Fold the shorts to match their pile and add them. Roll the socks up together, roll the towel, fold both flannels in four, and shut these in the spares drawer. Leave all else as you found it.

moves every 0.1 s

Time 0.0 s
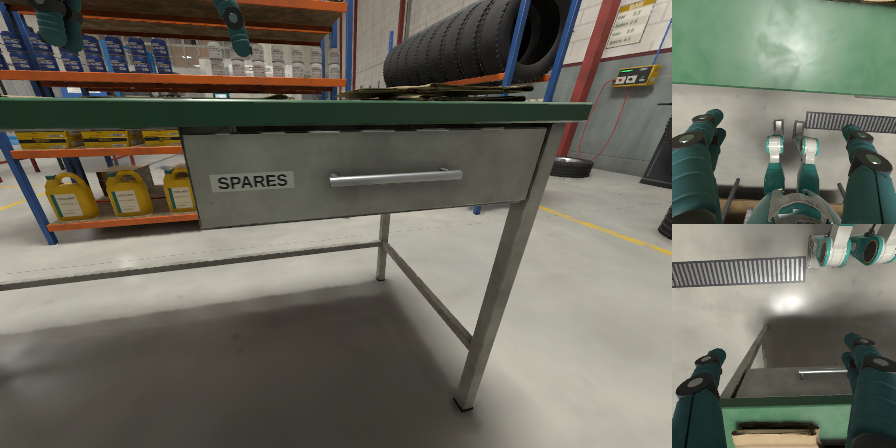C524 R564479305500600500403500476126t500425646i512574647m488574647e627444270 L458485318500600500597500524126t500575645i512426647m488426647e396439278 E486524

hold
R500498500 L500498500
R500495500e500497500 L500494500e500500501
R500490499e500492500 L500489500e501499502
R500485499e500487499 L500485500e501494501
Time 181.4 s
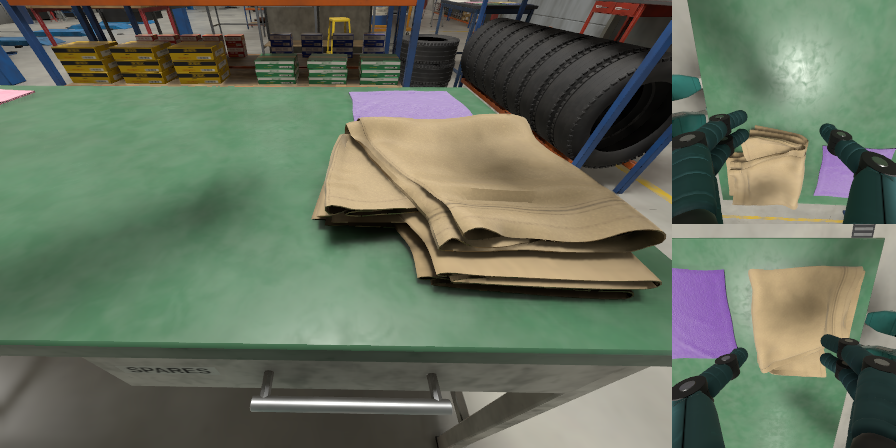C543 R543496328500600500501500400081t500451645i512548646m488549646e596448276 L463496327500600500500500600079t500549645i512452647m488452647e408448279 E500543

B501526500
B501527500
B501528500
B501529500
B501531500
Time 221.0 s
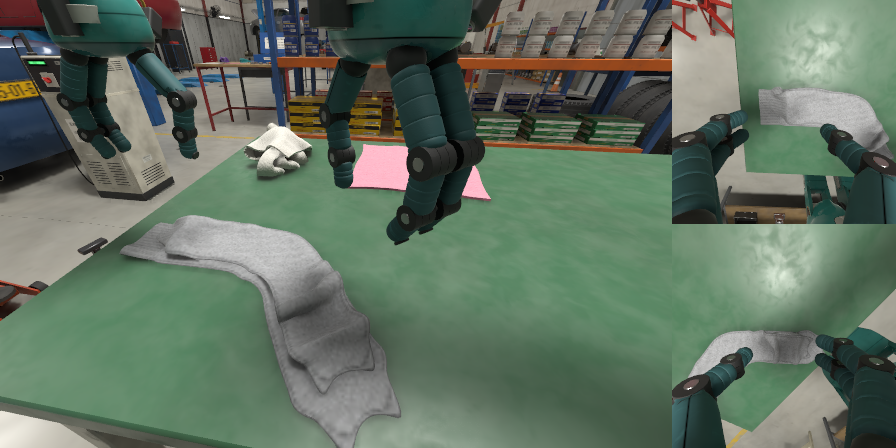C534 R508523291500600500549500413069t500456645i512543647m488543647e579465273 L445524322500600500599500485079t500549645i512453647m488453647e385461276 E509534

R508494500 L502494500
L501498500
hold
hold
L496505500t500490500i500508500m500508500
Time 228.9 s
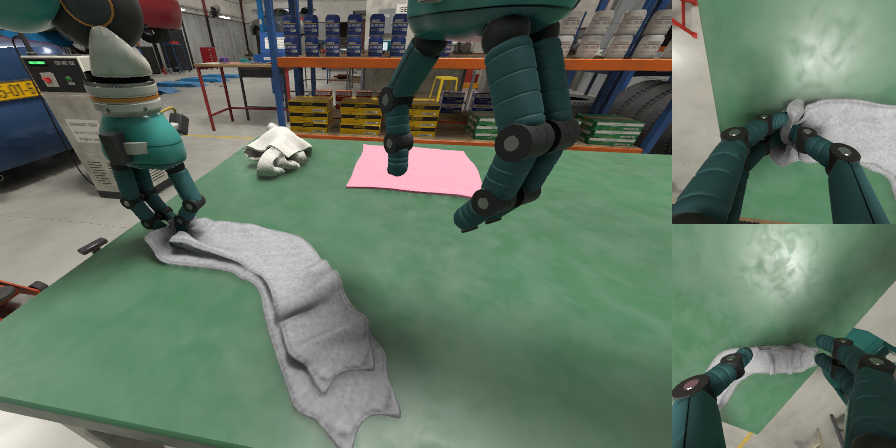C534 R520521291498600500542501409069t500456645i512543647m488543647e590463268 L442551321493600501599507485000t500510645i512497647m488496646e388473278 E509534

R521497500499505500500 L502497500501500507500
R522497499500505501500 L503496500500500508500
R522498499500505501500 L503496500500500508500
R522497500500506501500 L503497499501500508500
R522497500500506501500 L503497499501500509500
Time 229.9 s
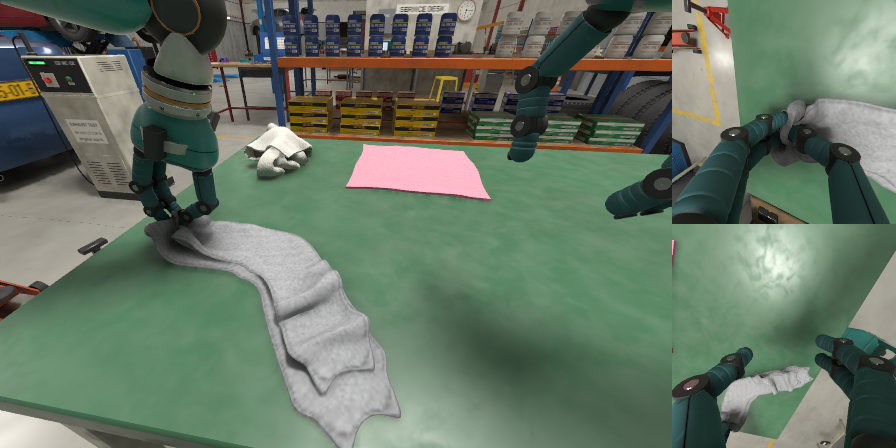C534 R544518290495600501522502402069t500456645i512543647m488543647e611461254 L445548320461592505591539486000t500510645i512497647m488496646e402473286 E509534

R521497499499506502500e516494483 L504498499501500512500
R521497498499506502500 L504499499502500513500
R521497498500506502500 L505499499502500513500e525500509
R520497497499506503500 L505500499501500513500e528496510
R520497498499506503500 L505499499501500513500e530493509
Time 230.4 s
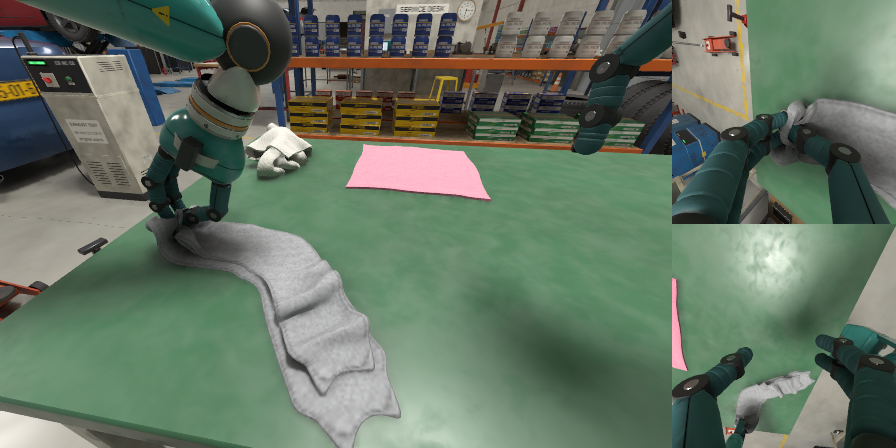C534 R555516288490599500510501400069t500456645i512543647m488543647e619459244 L447547320440580507579561488000t500510644i512497647m488496646e415473292 E509534

R519498498500506503500 L504499499501500513500e530493508
R518497498500505502500 L504499500502500513500e531493507
R517498498499505502500 L505501499502500513500e532496505
R516497499499505503500 L505500500501500512500e531496503
R516497499500505502500 L504499499501500511500e530496502
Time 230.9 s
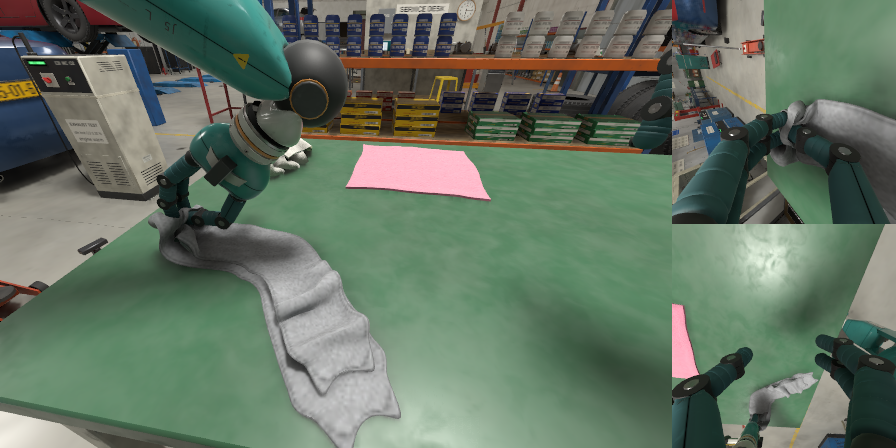C534 R565514287485599501500501400069t500456645i512543647m488543647e625457234 L449546320423563509562578490000t500510644i512497647m488496646e432470295 E509534

R515498498500505502500 L504500499501500511500e529498501
R514498498499505502500 L504500499501500511500e530499500
R513498499499505502500 L504501499501500510500e529500498
R512498499500504502500 L504501500501501509500e527501497
R511498499500504502500 L503501500501501509500t500479489e524503497
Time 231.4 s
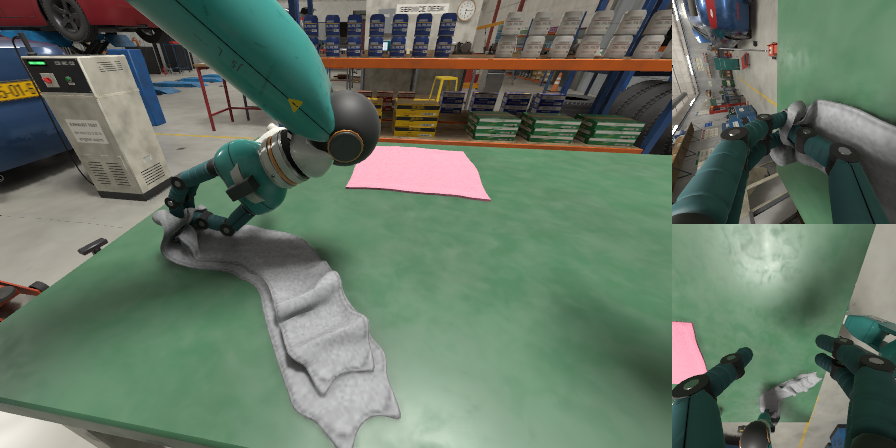C534 R572513286481598502491500400069t500456645i512543647m488543647e628456227 L450546319412546511545589491000t500509644i512497647m488496646e448470294 E509534

R510499499500504502500 L503501499501500508500
R506499499
hold
L500500500500500500500
hold
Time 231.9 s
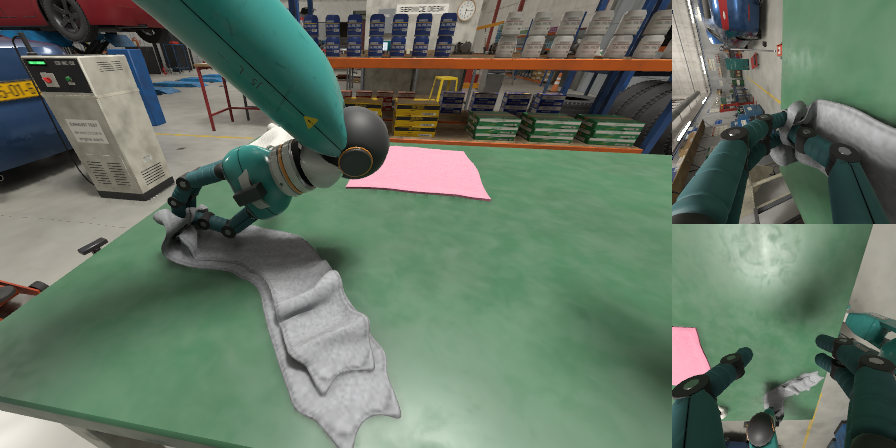C534 R574513286480598503488500401069t500456645i512543647m488543647e629455224 L451546319409541511540591492000t500509644i512497647m488496646e453471293 E509534

Li500518490m500517491
L503499500t500489494i500508494m500507495e506496499
L505497500t500507500i500488499m500488500e510493498
L507496499t500521501i500481499m500478500e510494498
L507497499t500524502i500474500m500479500e509496498
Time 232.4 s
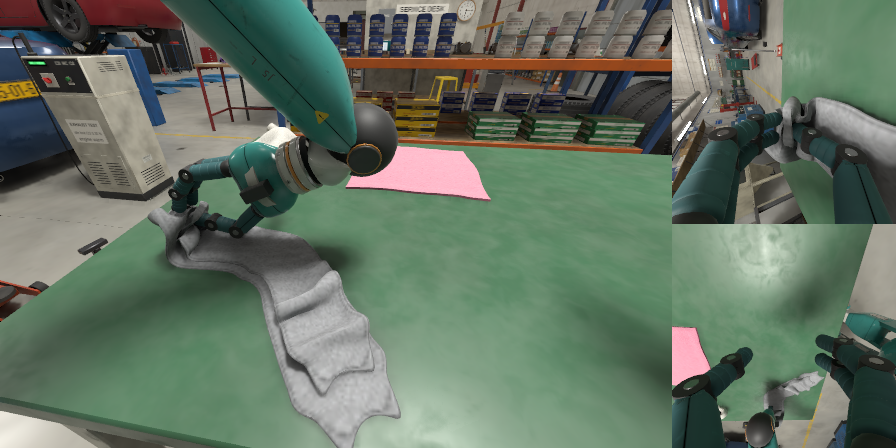C534 R574513286480598503488500401069t500456645i512543647m488543647e629455224 L454545319409541511540591492018t500520645i512486646m488483646e456469293 E509534

L508497499m500481500e508497499
L509497499500500499500t500507500m500490500
L510498498499500497500i500495500
L512496499500500495500
L513497499500500495500
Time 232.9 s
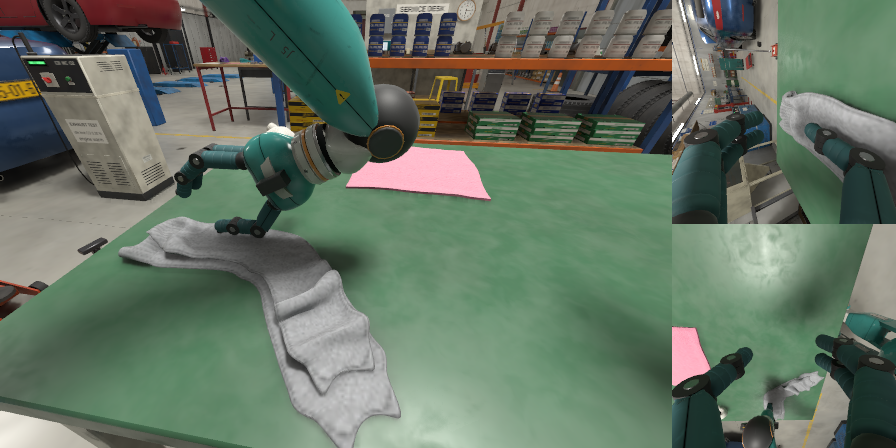C534 R574512286480598503488500401069t500456645i512543647m488543647e629455224 L459543318412546511545589492045t500532645i512470646m488470646e459467292 E509534

L512498499499500495500
L510497499499500494500
L508496499499500494500
L505496499499500492500
L501495500499500490500
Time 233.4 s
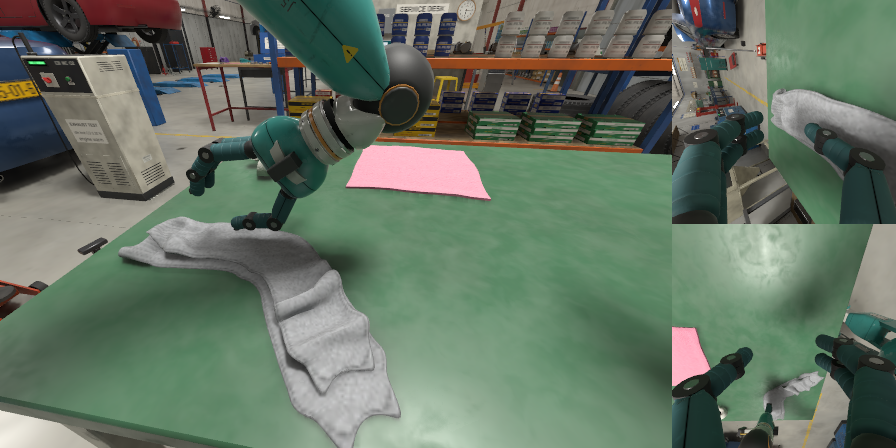C534 R574513286480598503488500401069t500456645i512543647m488543647e629455224 L464541317419557510556582490045t500532645i512469646m488470646e457463293 E509534

L499493501499500488500
L498492500498500487500
L498491500498499486500
L498491500498499486500
L497492500499500486500
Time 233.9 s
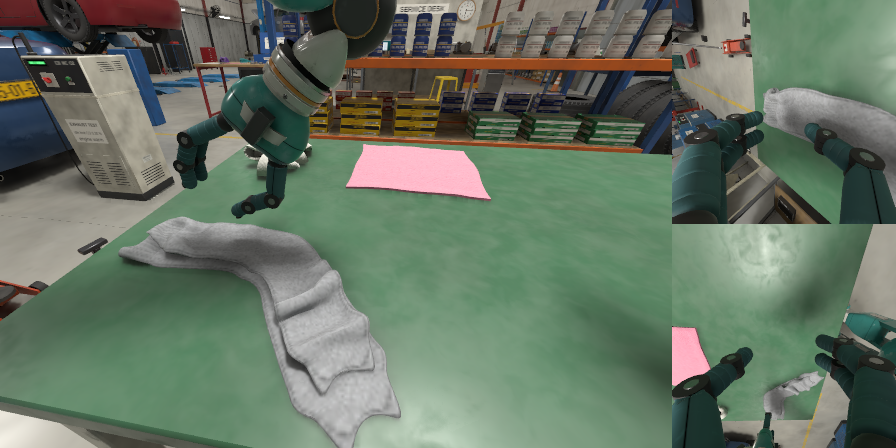C534 R574513286480598503488500401069t500456645i512543647m488543647e629455224 L463537317436576508575565488045t500532645i512469646m488470646e443453294 E509534

L497493500499500487500
L497494500498500487500
L497496500498500487500
L496498500498500487500e468499496
L494499500498500487500
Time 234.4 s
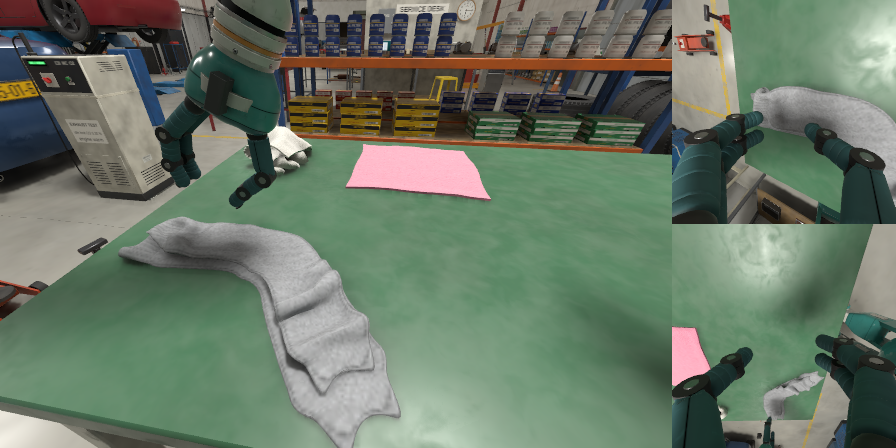C534 R574513286480598503488500401069t500456645i512543647m488543647e629455224 L462535317457590505589543486045t500532645i512469646m488470646e426449293 E509534

L493499501499500487500
L493500501499500488500
L492500501498500488500
L491500501498499488500
L489500501499499489500
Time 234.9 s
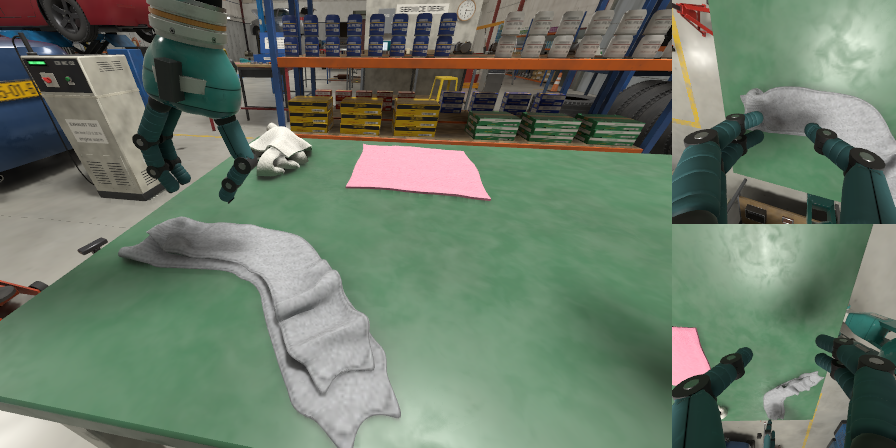C534 R574513286480598503488500401069t500456645i512543647m488543647e629455224 L458535318479598503597521486045t500532645i512469646m488470646e409449288 E509534

L489500500499500489500
L490500500498500490500
L490500501498500491500
L491500501499500491500
L491500500499500492500
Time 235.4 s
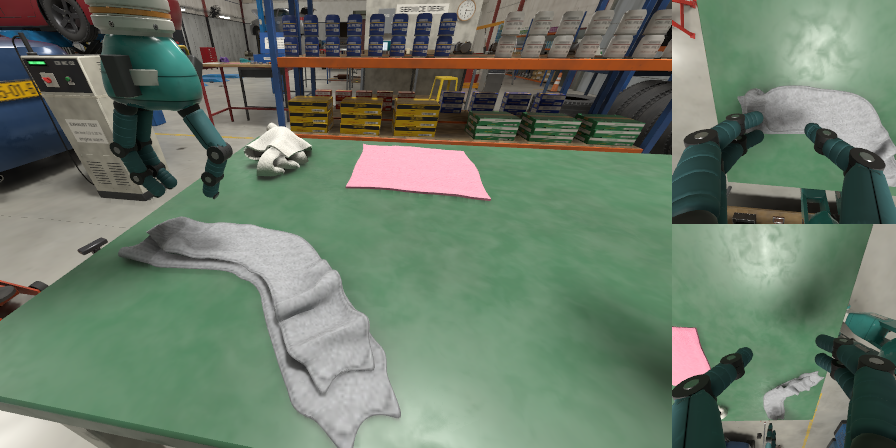C534 R574513286480598503488500401069t500456645i512543647m488543647e629455224 L453535318497600500599503486045t500532645i512469646m488470646e396450282 E509534

L495500500500500495500
hold
L500500500
hold
L498500500t500505500i500495500m500495500
L493502500t500509500i500492500m500491500
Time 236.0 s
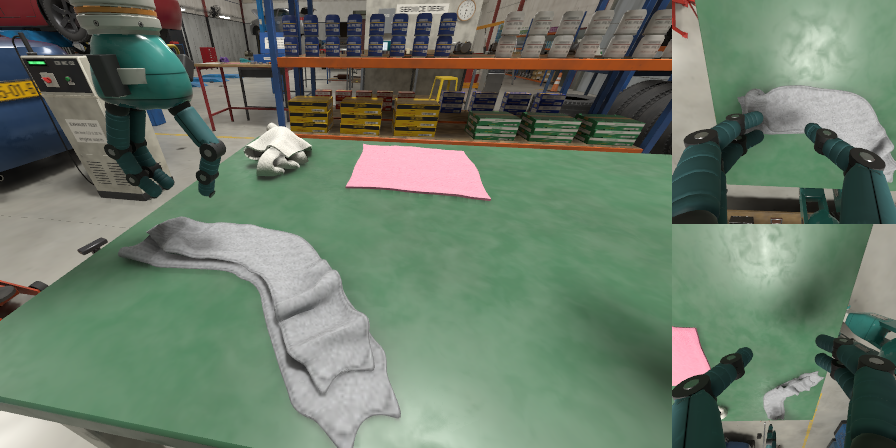C534 R574513286480598503488500401069t500456645i512543647m488543647e629455224 L452535318500600500599500485046t500532645i512469646m488469646e393450280 E509534

L486504499500499499500t500508500i500492500
L483506498
L482507498499499498500
L483509498
L484510498500499498500
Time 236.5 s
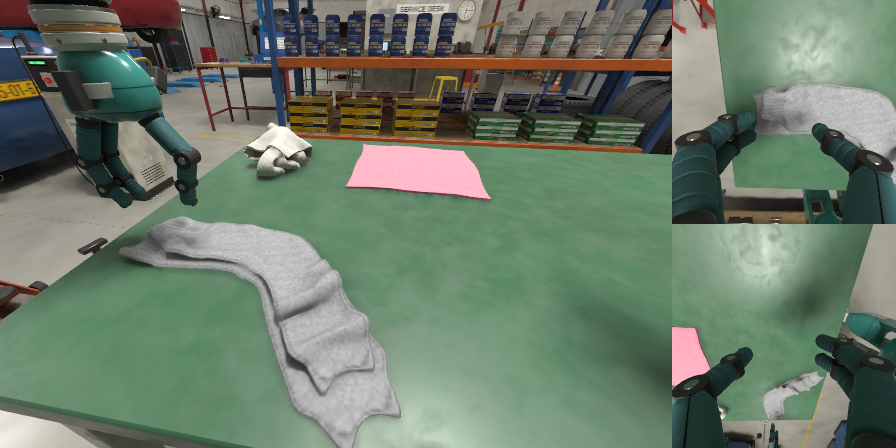C534 R574512286480598503488500401069t500456645i512543647m488543647e629455224 L443538317502600499599498487061t500540645i512461646m488461646e387452276 E509534

L488512498
L491513499500499499500
L495514500500499499500
L498515500
L500515500e503504503
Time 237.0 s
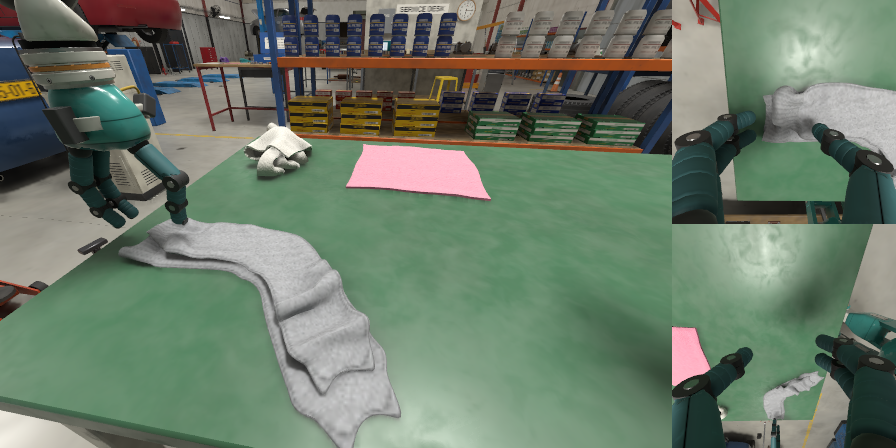C534 R574513286480598503488500401069t500456645i512543647m488543647e629455224 L439546317505600500599495488061t500540645i512461646m488461646e384455274 E509534

L500516500e504504504
L499515501
L499515500
L500508500
hold
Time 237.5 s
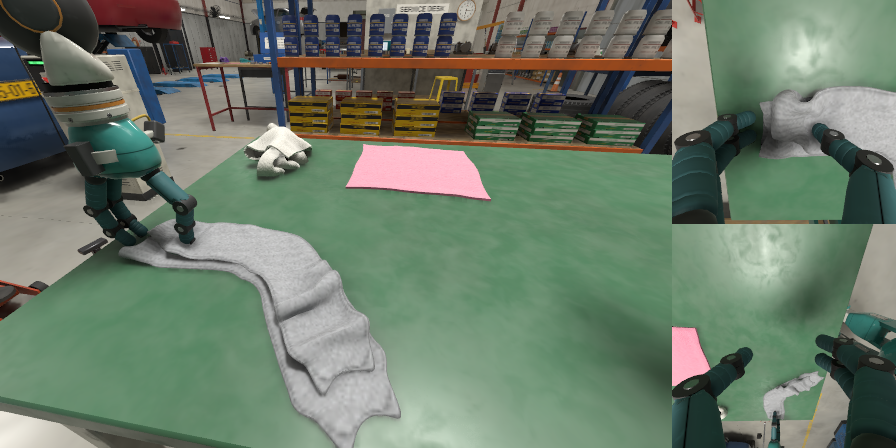C534 R574513286480598503488500401069t500456645i512543647m488543647e629455224 L439553317505600500599495488061t500540645i512461646m488461646e386458276 E509534

hold
L501501499t500496500i500504500m500504500
L502501499t500495500i500505500m500505500
L503501499t500495500
L503501500t500495500i500505500m500505500
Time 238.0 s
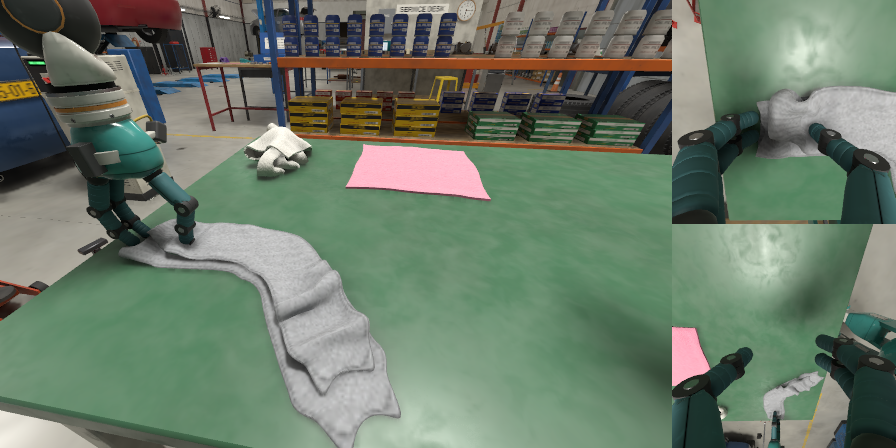C534 R574513286480598503488500401069t500456645i512543647m488543647e629455225 L440553317504600500599496488054t500536645i512465646m488465646e386458276 E509534

L503501500t500495500i500505500m500505500
L503501500t500495500
L503501499t500495500i500504500m500504500
L503501499t500496500i500504500m500504500
L503501500t500496500i500504500m500504500
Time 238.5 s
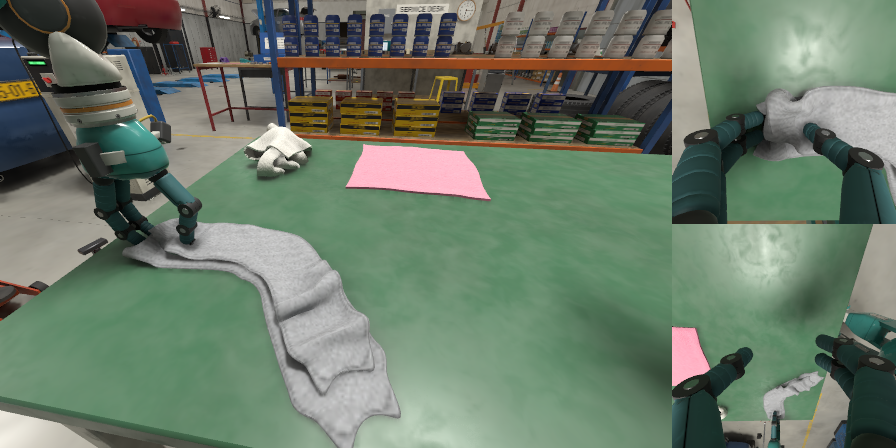C534 R574513286480598503488500401069t500456645i512543647m488543647e629455225 L441553317505600500599495489042t500530645i512470646m488470646e387458277 E509534

L503501500t500496500i500504500m500504500
L502501499t500496500i500504500m500504500
L502501499t500496500i500504500m500504500
L503501500t500496500i500504500m500504500
L503501500t500496500i500504500m500504500
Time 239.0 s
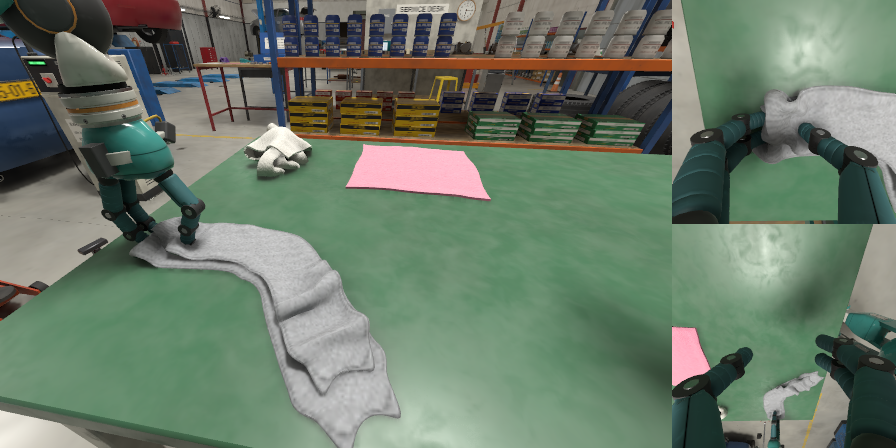C534 R574513286480598503488500401069t500456645i512543647m488543647e629455225 L443553317505600500599495488031t500524645i512476646m488476646e388459278 E509534

L502501500t500496500i500504500m500504500
L502501499500500500500t500496501i500504501m500504501
L502501499i500504501m500504501
L502501500t500496500i500504500m500504500
L503501500t500495500i500506500m500506500
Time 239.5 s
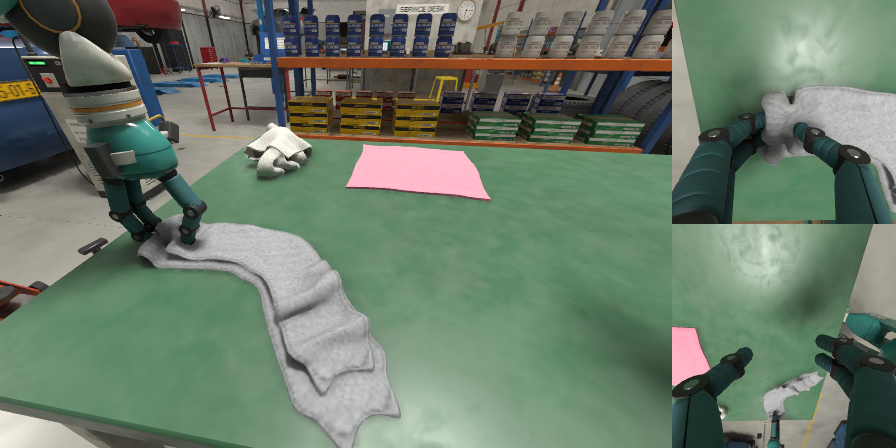C534 R574513286480598503488500401069t500456645i512543647m488543647e629455225 L444553316505600500599495488020t500518645i512481647m488481647e388459278 E509534

Li500506499m500506499
L502501499t500496501i500506500m500505500
L503501499t500496500i500506500m500505500
Lt500496500i500505500m500505500
Lt500495500i500506500m500506500
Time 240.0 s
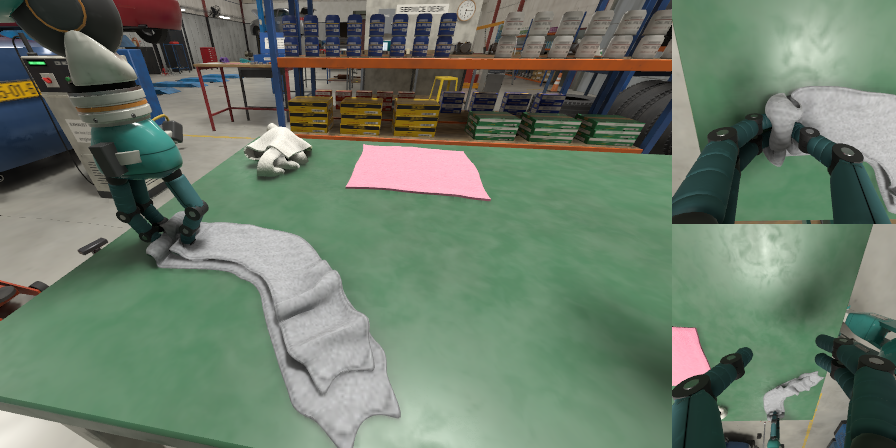C534 R574513286480598503488500401069t500456645i512543647m488543647e629455225 L446553316505600500599495488008t500513645i512488647m488487647e389459279 E509534

Li500506499m500506499
Lt500499500i500506500m500506500
Lt500500499i500507499m500507499
Li500507499m500507499
Li500508499m500508499
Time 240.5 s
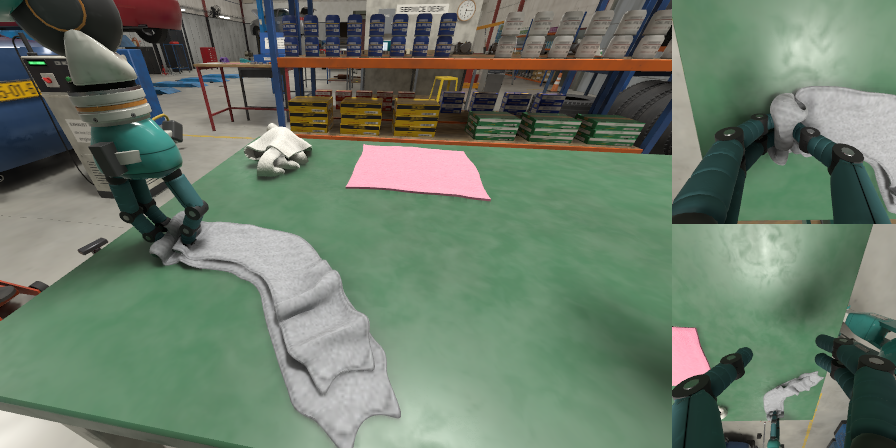C534 R574513286480598503488500401069t500456645i512543647m488543647e629455225 L445553316505600500599495488005t500514646i512492648m488492648e389459279 E509534

Lt500499500i500508499m500507499
Li500505499m500505499
Lt500489496i500509495m500509496
Lt500479491i500516492m500516492
L501501500500500501500t500473487i500521489m500520489
L502498499500500505500t500474487i500520489m500520489
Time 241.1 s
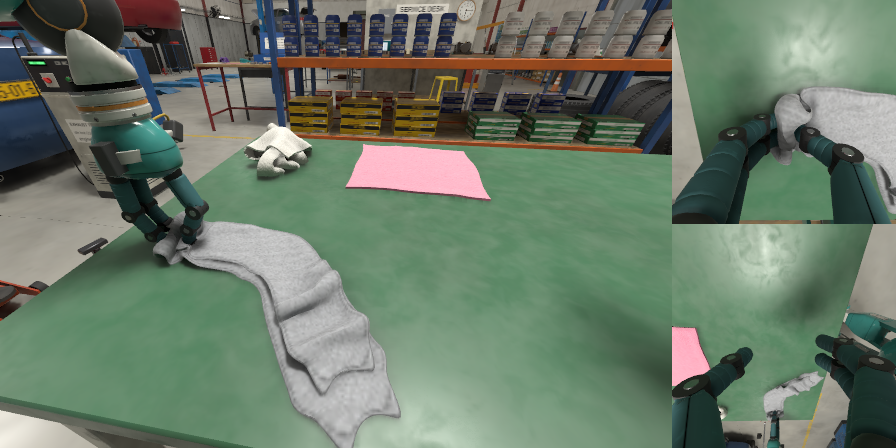C534 R574513286480598503488500401069t500456645i512543647m488543647e629455225 L446553316504600500599496488002t500514646i512495648m488495648e389459279 E509534

L503494499500500508500
L504491500501500509500
L505490501502500510500
L505491500501500512500
L506492500501500512500
